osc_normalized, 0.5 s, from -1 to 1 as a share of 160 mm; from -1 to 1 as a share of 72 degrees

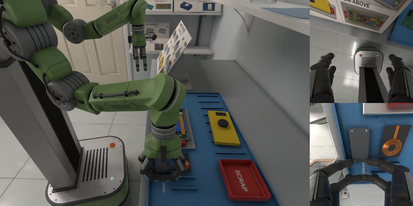R 358 -448 18, -5 -20 -98, 97 -22 0, 28, tips 18 -23 132, 18 20 132, -18 7 127, -18 -6 126. L 372 122 125, 0 0 -100, 0 -100 0, 126, tips 18 74 147, 18 -74 147, -18 -74 147, -18 74 147. Base. Camera 288 -692 465, 16 79 -59, 98 -20 0

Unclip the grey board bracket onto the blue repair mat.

[-0.001, 0.002, -0.017, 0.000, 0.000, 0.000, 0.79, 0.005, -0.006, 0.006, 0.000, 0.007, 0.000, 0.000, 0.000, 0.000, 0.000, -0.006, 0.006, 0.000, 0.000, 0.000, 0.000, 0.000, 0.000, -1.00, 0.000, 0.000, 0.000, 0.000, 0.000, 0.000, 0.000, 0.000, 0.000, 0.000, 0.000, 0.000, 0.000, 0.000, 0.000]
